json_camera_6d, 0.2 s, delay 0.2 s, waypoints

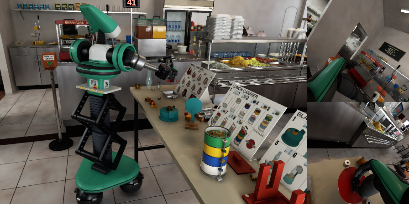R 170 -220 2158, -2 94 35, 57 -28 77, 19, tips 15 29 124, 24 62 125, 7 63 125, -10 41 57, -21 40 52. L -519 -677 2100, 9 -19 98, 96 26 -4, 96, tips 15 12 123, 21 -106 124, 4 -106 125, -13 -107 122, -28 -104 102. Base. Camera 646, 2 -94 -35
{"right": {"position": [0.170, -0.220, 2.158], "rotation": [-0.821, -0.213, 0.529, 0.570, -0.283, 0.771], "gripper": 0.019, "thumb": [0.015, 0.029, 0.124], "index": [0.024, 0.062, 0.125], "middle": [0.007, 0.063, 0.125], "ring": [-0.010, 0.041, 0.057], "little": [-0.021, 0.040, 0.052]}, "left": {"position": [-0.519, -0.677, 2.100], "rotation": [0.252, -0.946, -0.202, 0.964, 0.264, -0.035], "gripper": 0.096, "thumb": [0.015, 0.012, 0.123], "index": [0.021, -0.106, 0.124], "middle": [0.004, -0.106, 0.125], "ring": [-0.013, -0.107, 0.122], "little": [-0.028, -0.104, 0.102]}, "base": [0.000, 0.000, 0.000]}

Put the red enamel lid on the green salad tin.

{"right": {"position": [0.143, -0.308, 2.050], "rotation": [-0.974, -0.086, 0.210, 0.227, -0.347, 0.910], "gripper": 0.003, "thumb": [0.017, 0.046, 0.119], "index": [0.023, 0.053, 0.122], "middle": [0.005, 0.056, 0.122], "ring": [-0.011, 0.042, 0.056], "little": [-0.021, 0.041, 0.051]}, "left": {"position": [-0.519, -0.676, 2.100], "rotation": [0.255, -0.947, -0.196, 0.963, 0.266, -0.033], "gripper": 0.096, "thumb": [0.015, 0.012, 0.123], "index": [0.021, -0.106, 0.124], "middle": [0.004, -0.106, 0.125], "ring": [-0.013, -0.107, 0.122], "little": [-0.028, -0.104, 0.102]}, "base": [0.000, 0.000, 0.000]}
